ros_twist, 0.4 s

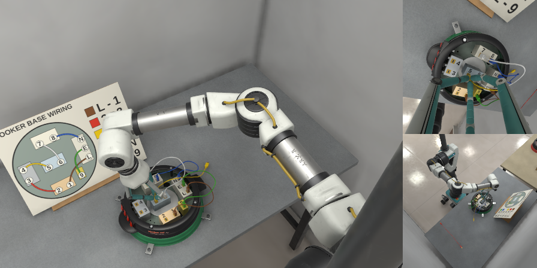R 538 18 112, -1 -27 -96, -5 -96 27, 4, tips 0 -8 200, 8 4 200, -7 5 199. Base. Camera -43 218 1127, 54 -34 -77, -52 -85 1

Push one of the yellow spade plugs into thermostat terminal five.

twist: {linear: {x: -0.001, y: 0.000, z: 0.001}, angular: {x: 0.00, y: 0.00, z: -0.04}}
gripper: {position: 0.000}
thumb: {thumb_x: 0.000, thumb_y: 0.000, thumb_z: 0.000}
index: {index_x: 0.000, index_y: 0.000, index_z: 0.000}
middle: {middle_x: 0.000, middle_y: -0.002, middle_z: 0.000}
cmd_vel: {linear: {x: 0.000, y: 0.000}, angular: {z: 0.000}}
